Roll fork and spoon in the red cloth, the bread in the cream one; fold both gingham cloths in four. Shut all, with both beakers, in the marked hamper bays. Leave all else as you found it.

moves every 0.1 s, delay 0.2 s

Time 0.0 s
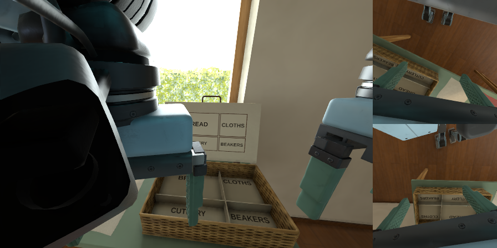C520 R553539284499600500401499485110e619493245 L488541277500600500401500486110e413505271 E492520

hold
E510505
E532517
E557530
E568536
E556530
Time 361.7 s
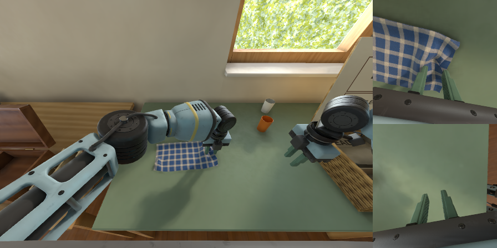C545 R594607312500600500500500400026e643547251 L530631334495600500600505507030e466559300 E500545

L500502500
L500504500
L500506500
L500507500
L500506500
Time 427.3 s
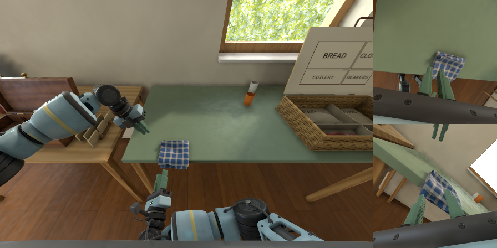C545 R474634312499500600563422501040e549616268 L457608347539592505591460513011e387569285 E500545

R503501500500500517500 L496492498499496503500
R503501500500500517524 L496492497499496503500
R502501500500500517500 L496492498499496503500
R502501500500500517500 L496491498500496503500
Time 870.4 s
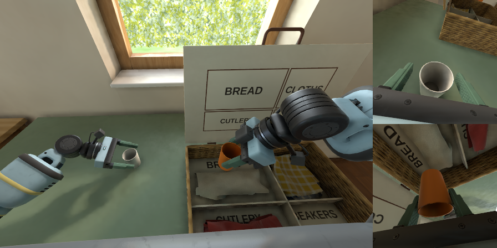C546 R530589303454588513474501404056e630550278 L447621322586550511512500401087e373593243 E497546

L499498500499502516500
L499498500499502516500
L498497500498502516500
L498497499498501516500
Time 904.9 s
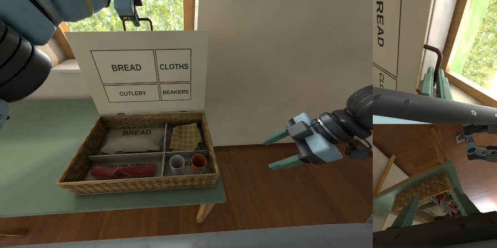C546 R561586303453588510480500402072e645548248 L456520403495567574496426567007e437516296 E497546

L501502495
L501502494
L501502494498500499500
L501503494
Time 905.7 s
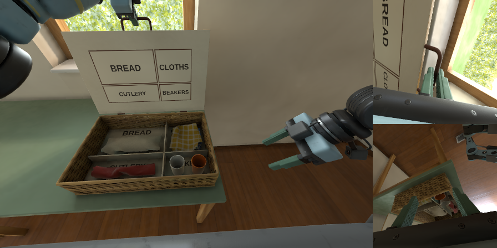C546 R561586303453588510480500402072e645548248 L456519398495568573496427568007e431515295 E497546

hold
hold
L501504501498500498505
L501504501497500498500
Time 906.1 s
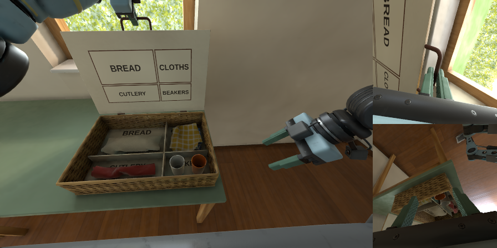C546 R561586303453588510480500402072e645548248 L456519398495569573496427569007e430515295 E497546

L501504501
hold
hold
hold
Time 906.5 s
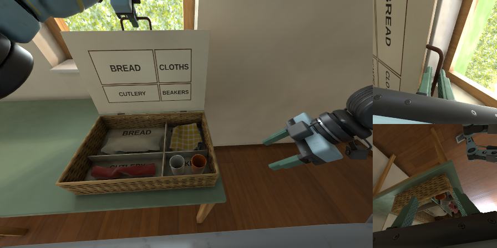C546 R561586303453588510480500402072e645548248 L456520398496570571495429570013e432515295 E497546

B499500500
B498500500
B496500500
B494500500
B492500501
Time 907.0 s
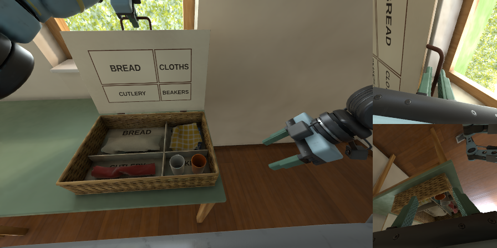C546 R561586303453588510480500402072e645548248 L457520398496571571495429570013e432515295 E497546

B491500501
B489500500
B488500500
B487500501
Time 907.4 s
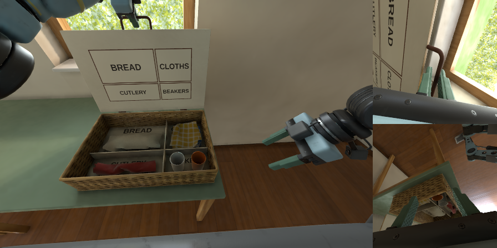C546 R561586303453588510480500402072e645548249 L457520398496571571495429570013e432515296 E497546

B486500501
B485500501
B484500500
B484500500
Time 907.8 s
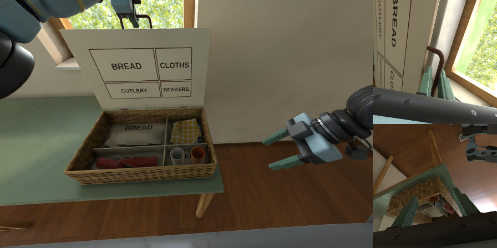C546 R561586303453588509480500402072e645548249 L457520398496571571495429570013e432515296 E497546

B484500501
B484500501
B484500501
B484500500
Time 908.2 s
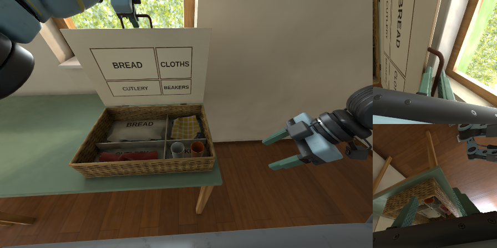C546 R561586303453588510480500402072e645548249 L457520398496571571495429570012e432515296 E497546

B484500501
B485500501
B486500501
B487500500
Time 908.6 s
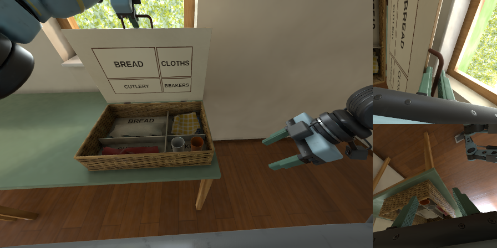C546 R561586303453588510480500402072e645548249 L457520398496571571495429570012e432515296 E497546

B488500500
B489499500
B490499501
B492500501
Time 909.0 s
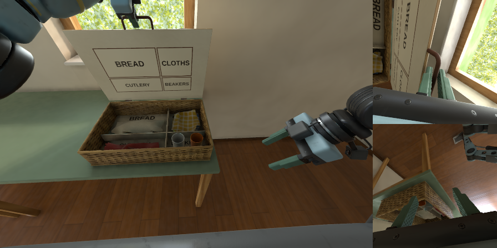C546 R561586303453588510480500402072e645548249 L457520398496571571495429570012e432515296 E497546

B494500500
B495500500
hold
hold
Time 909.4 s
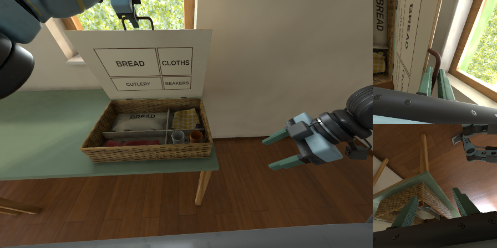C546 R561586303453588510480500402072e645548249 L457520398496571571495429570012e432515295 E497546

L500500501
hold
hold
hold
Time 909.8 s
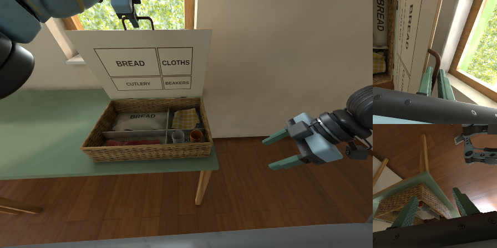C546 R561586303453588510480500402072e645548248 L457520398496571571495429570012e432515295 E497546

L501500495
L502502489
L502503483501501501500
L502504479
L502505477
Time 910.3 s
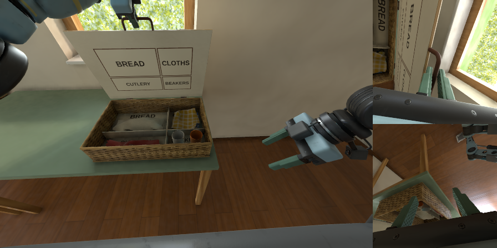C546 R561586303453588510480500402072e645548248 L457520396496571571495429570012e428515295 E497546

L503507477
L502508477
L502508478
L501508478499500500500
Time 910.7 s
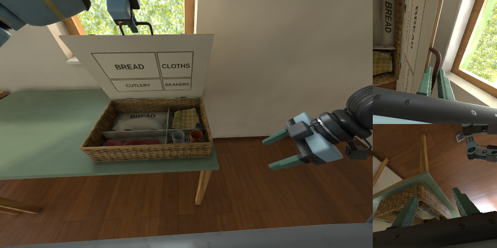C546 R561586303453588510480500402072e645548248 L458522387496570572496428569012e416517293 E497546

L501509478e483500493
L501510478
L502510479
L502510479499500499500
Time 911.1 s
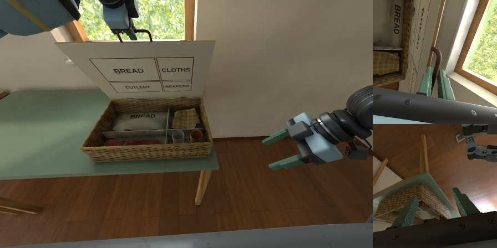C546 R561586303453588510480500402072e645548248 L459526377496570571496428570012e408519290 E497546

L501511479
L501512480499501500500
L501513480
L501513480499500500500
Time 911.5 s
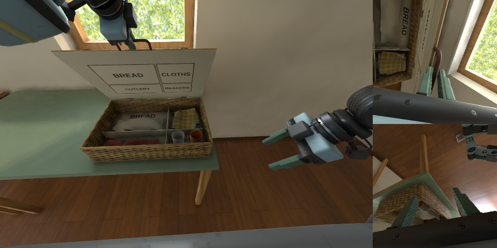C546 R561586303453588510480500402072e645548248 L459531367496570571496429570013e401520288 E497546

L502513481
L502514481
L501515481499500500500
L501515482e493502496
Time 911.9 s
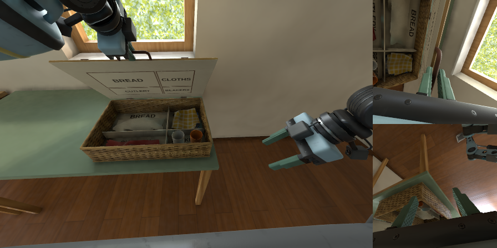C546 R561586303453588510480500402072e645548248 L460536358496571571496429571013e397523286 E497546

L501515483
L501516483
L501517483499500500500
L501517484
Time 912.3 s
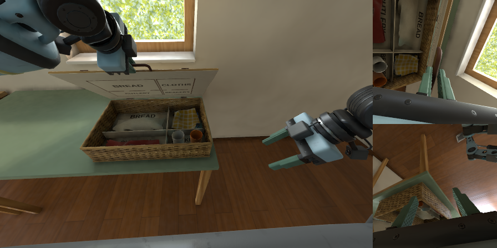C546 R561586303453588510480500402072e645548248 L460543350496571570496430571013e393524284 E497546

L501517484
L501518484499500500500
L501518485
L501518486
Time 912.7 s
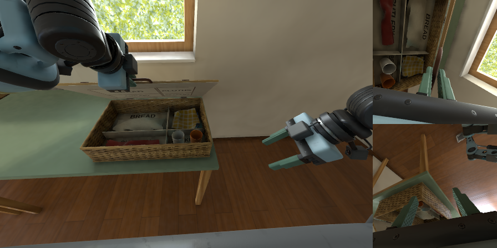C546 R561586303453588510480500402072e645548248 L460549344496571570496430571013e390528283 E497546

L501519486
L501520486499500500500
L501519487e497505499
L501516489e498503499
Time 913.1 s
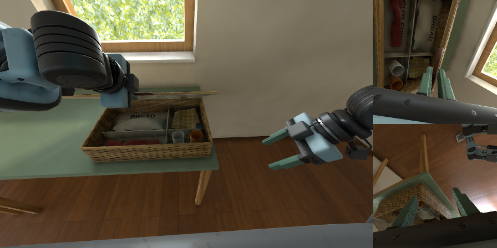C546 R561586303453588510480500402072e645548248 L461558337496572569496430572013e388531283 E497546

L501511492
L500507496
hold
hold
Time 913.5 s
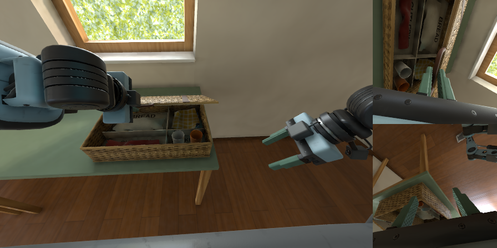C546 R561586303453588510480500402072e645548248 L461565332496572569496431572013e387533282 E497546

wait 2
L500504498
L500509496
L501515493499500500500
L501519491
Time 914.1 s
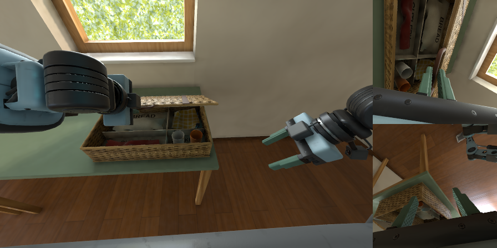C546 R561586303453588510480500402072e645548248 L461566332496572569496431572013e387534282 E497546

L501521491
L500520492
L500519492
L500520491
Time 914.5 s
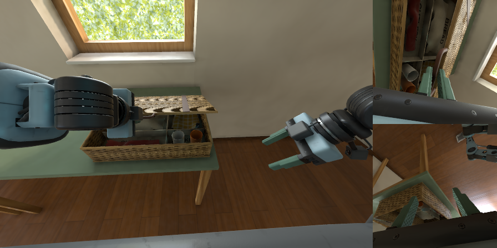C546 R561586303453588510480500402072e645548248 L461573328496573568496432573013e387538283 E497546

L501521492
L501521493e500508501
L501521494
L501520494
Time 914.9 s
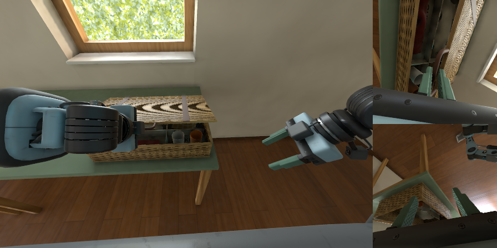C546 R561586303453588510480500402072e645548248 L461583324496573568496432573013e386543283 E497546

L500521494
L500521495
L500522496
L500522496
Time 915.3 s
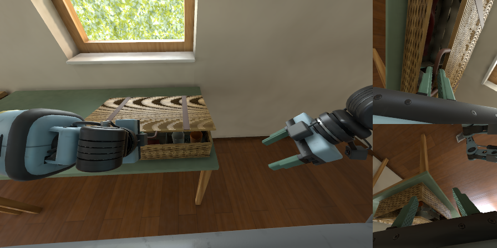C546 R561586303453588510480500402072e645548248 L462592322496573568496432573013e386547284 E497546

L500521496
L500520496
L500517497
L500513499e501503501
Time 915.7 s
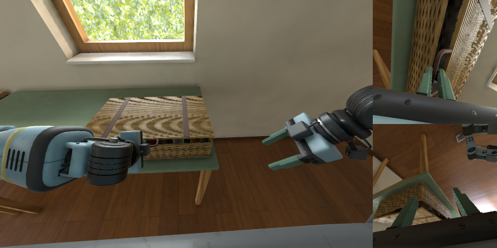C546 R561586303453588510480500402072e645548248 L462601320496573568496432573013e387553284 E497546

L500507500e501500501
hold
hold
L500500500
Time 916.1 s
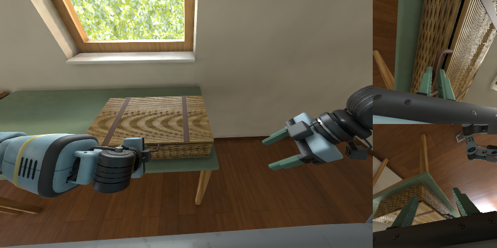C546 R561586303453588510480500402072e645548248 L462607319496573568496432573013e387556284 E497546

L500502500
L500503500
L500504500
L500504500
L500505500
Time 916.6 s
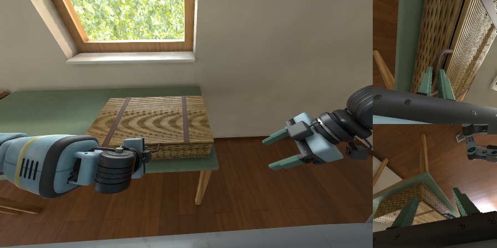C546 R561586303453588510480500402072e645548248 L462608319496573568496432573013e387556284 E497546

L500505500
L500505499
L500505499500501500500
L500506500
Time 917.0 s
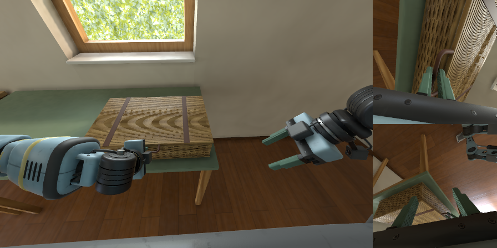C546 R561586303453588510480500402072e645548248 L462610319496573568496432573012e387558284 E497546

L500506500
L500500500
hold
L500499498
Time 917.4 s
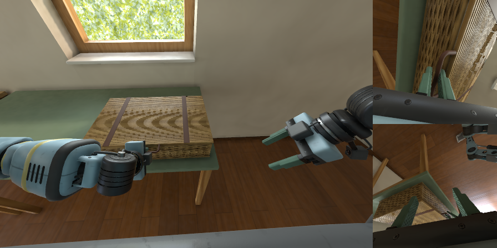C546 R561586303453588510480500402072e645548248 L462611320497572569496431572013e387559283 E497546

hold
hold
hold
L500499500499500500509
hold
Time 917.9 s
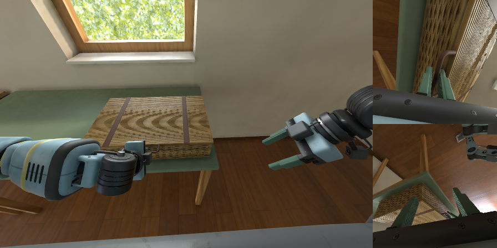C546 R561586303453588510480500402072e645548248 L462611319497573568496432573013e387558283 E497546

L500498501
hold
hold
hold
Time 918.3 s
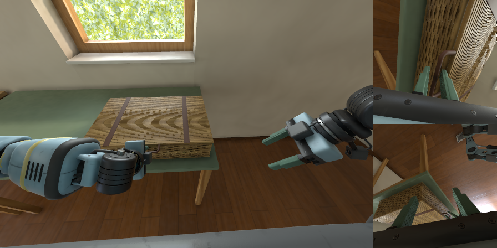C546 R561586303453588510480500402072e645548248 L462610320497574568496432573022e387558283 E497546

R500500500500500500538 L500495495
L500490490500500500540
L499484487499500500540
L497481485497500500540
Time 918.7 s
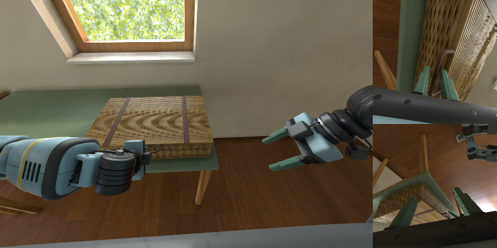C546 R561586303453588510480500402084e645548248 L462609318497574568496432573023e387558283 E497546

L489481489492499500540
L482483493487499500540
L479482495484500499537
L479483495484500499500
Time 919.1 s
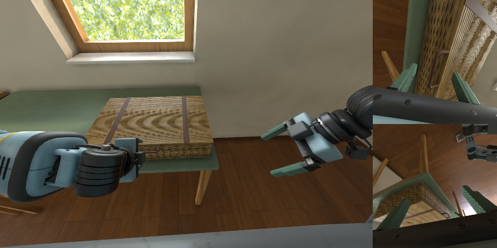C546 R561586303453588510480500402110e645548248 L458601313496579561496439579080e384553282 E497546

L479482495484500499500
L480482494484499499500
L478484493488498499500e485487481
L475487492492498499500
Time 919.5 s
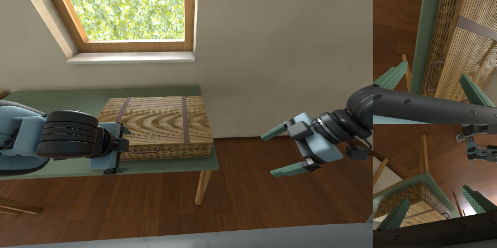C546 R561586303453588510480500402110e645548248 L450594311498591541495459591110e376546273 E497546

L474490491494497499500
L473490490494497499500
L473490491494497499500
L473490491495496499500
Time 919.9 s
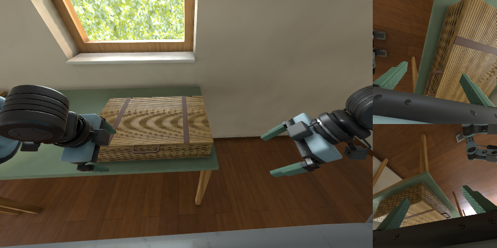C546 R561586303453588510480500402110e645549248 L440589308498595531492469595110e369543264 E497546

L474489491495496499500
L474489491495497499500
L473490491495497499500
L473490491495497499500
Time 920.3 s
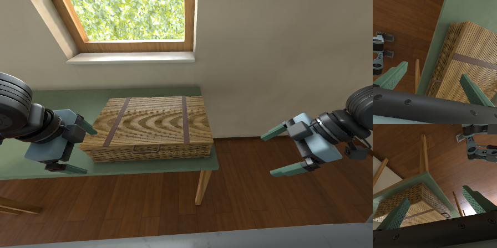C546 R561586303453588510480500402110e645548248 L428584303498598522486478597110e363542253 E497546

L474490491494497499500
L475490491495497500500
L479491493496497500500
L484493495497498500500
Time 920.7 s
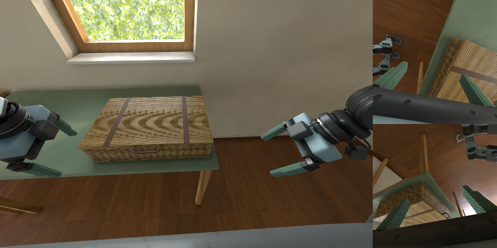C546 R561586303453588510480500402110e645548248 L416579299499599514482486597110e359542243 E497546

L491497497498499500500
hold
hold
hold
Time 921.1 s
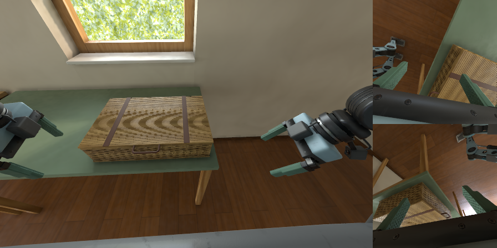C546 R561586303453588510480500402110e645548248 L410577297499599510479490597110e358543239 E497546

hold
hold
hold
hold
